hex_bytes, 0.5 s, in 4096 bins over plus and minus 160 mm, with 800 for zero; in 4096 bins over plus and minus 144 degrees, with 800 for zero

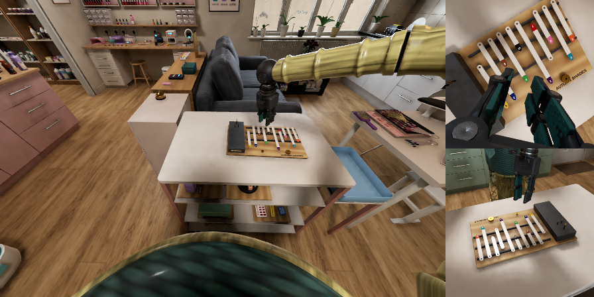R 215 411 622, 20 97 15, 62 -1 -78, 30. Camera 577, 0 70 71, 100 0 0

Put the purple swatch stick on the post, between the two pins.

B8D846A5B8A783C5E5BB1
